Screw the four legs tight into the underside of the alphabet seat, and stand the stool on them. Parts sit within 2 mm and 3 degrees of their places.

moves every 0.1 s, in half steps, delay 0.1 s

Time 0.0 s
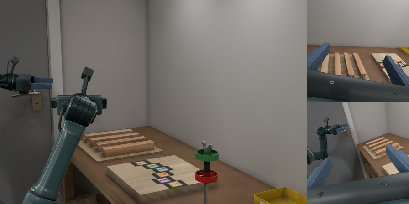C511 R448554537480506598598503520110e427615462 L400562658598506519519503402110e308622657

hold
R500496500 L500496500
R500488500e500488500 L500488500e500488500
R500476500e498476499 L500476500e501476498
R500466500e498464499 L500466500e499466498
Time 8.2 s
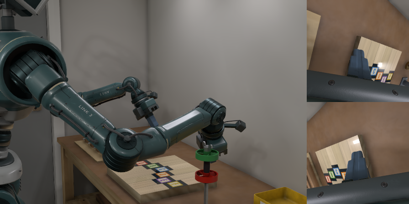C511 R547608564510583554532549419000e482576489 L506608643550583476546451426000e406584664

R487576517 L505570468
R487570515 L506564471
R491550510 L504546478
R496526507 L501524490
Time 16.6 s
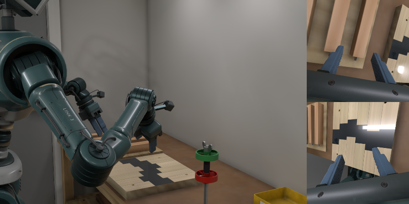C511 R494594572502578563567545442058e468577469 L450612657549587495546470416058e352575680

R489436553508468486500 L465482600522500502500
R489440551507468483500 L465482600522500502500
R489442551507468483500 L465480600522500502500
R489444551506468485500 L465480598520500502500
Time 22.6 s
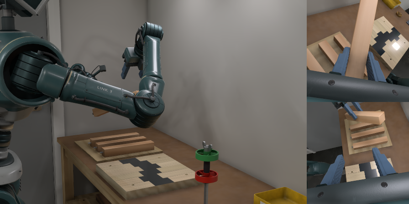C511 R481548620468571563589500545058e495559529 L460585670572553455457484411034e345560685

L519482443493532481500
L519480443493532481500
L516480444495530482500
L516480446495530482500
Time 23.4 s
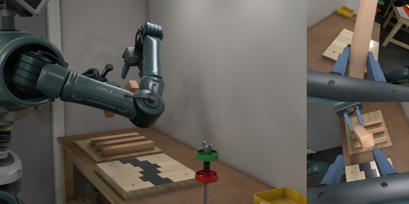C511 R481548620468571563589500545058e495559529 L466577647553530421418494442034e363578680

L511486463496520486500
L507490477496514493500
L503494488
L501498496501502498500
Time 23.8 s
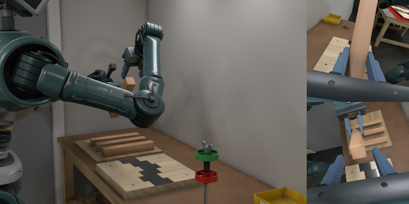C511 R481548620468571563589500545058e495559529 L468574640544524414411499454034e371581678

L500500500
L500500500500500500500
R499502502
R496514507
R489526516501498502500
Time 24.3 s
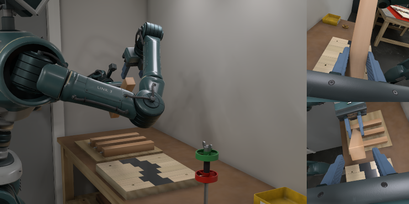C511 R481548620468571563589500545058e495559529 L468574640544524414411500454034e372581678

R485536525501498504500
R483542530499498504500e484526518
R480542532e484524520
R481538530e484520518
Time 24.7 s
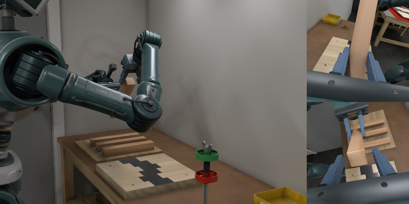C511 R478555625466570562589502546058e493564531 L468574640544524414411500454034e372581678

R484530527
R488524521
R492514512
hold
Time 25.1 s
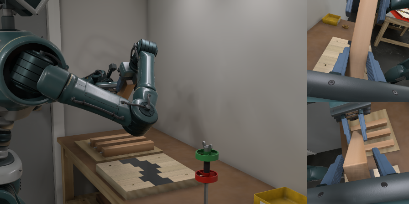C511 R475562631465570562588502547058e490567535 L468574640544524414411500454034e372581678

hold
R501498498500500500460
R501500498500500500460
R500500500500500500460
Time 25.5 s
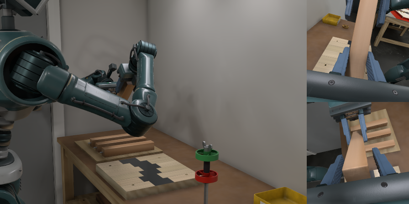C511 R474563631465570562588502547056e490567535 L468574640544524414411500454034e372581678

R500500500500500500460
R500500500500500500462
hold
L498500499500500500524
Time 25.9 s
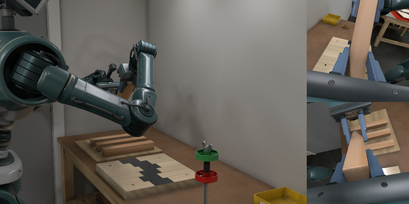C511 R475563631465570562588502547034e490567535 L468574640544524414411500454034e372581678

hold
hold
L500500500
hold
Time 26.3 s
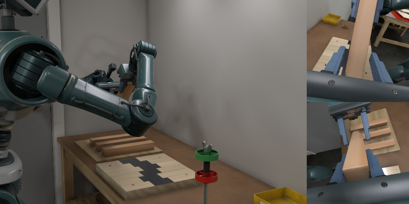C511 R475563631465571562588502547034e490567535 L468574640544524414411500454055e371581678

hold
hold
R501500496497500497500 L499500504
R504504493492500493500 L496498507
R508508488484502489500 L494498513
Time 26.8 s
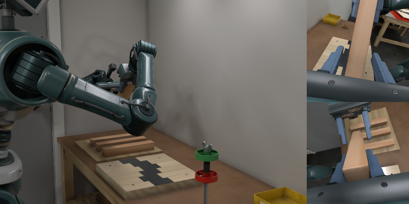C511 R475563631467572561588502547034e490567535 L468574640544524414411500454058e371581678

R511514482479502488500 L493498519501496502500
R516516482473500484500 L492502527503490505500
R520520483471500483500 L491508531504482509500
R527522491472500482500 L491516537504474514500
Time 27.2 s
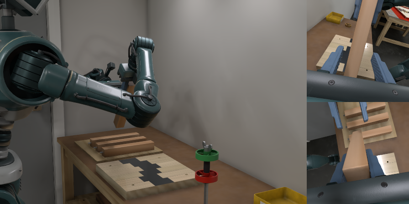C511 R477567627475585547589501546034e492561537 L467574645548527416414498450058e369580679

R538524498471500483500 L493520540505468518500
R546526505471500483500 L494520542505466518500
R550528506470500483500 L494522542507468519500
R550528506470500483500 L492522543507468519500
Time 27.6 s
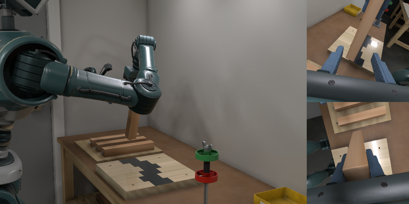C511 R486572627486595527589500546034e493553543 L465578653562536430428490431058e359575681

R550526506471500485500e493450540 L492520543507466519500
R548524508475500486500 L492522543505466518500
R544522506477500487500 L490522543505468518500
R530518504484500489500 L490522543507468519500
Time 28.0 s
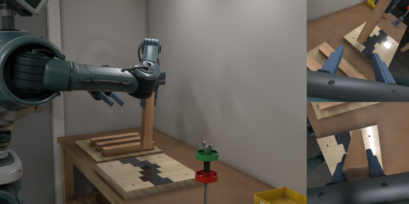C511 R496578629496600507589501546034e491544552 L464583662571548448449485416058e351567684

R516510503492500493500 L488522540507466519500e476460510
R506504500497500497500 L484522535507466519500e477460508
L478522533507466519500
L475524528505466518500
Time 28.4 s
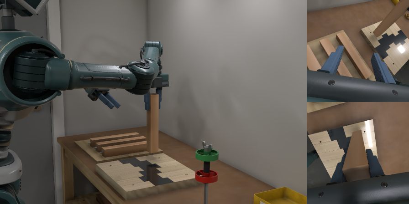C511 R499580629500600500589500546034e489542556 L461588671573561469473484405058e346559686

L474526526505468518500
L472526523505468520500
L471526523507466521500
L468526524507466519500
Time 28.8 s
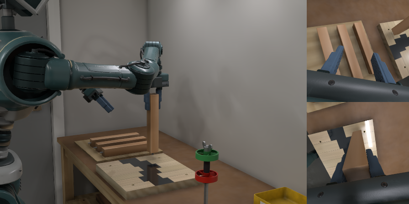C511 R499580629500600500589500546034e489542556 L456594676569572489499486401058e343550687

L468526524505466518500
L468526524505466518500
L469526522505466520500
L471524521505468518500
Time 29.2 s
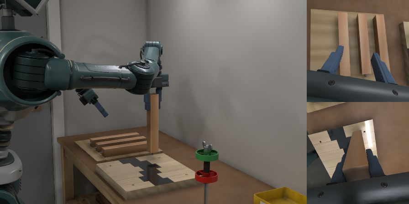C511 R499580629500600500589500546034e489542556 L449599681559580508525492403058e342549687

L474520519506470516500
L477516514504476514500
L485510510504484509500
L492506506
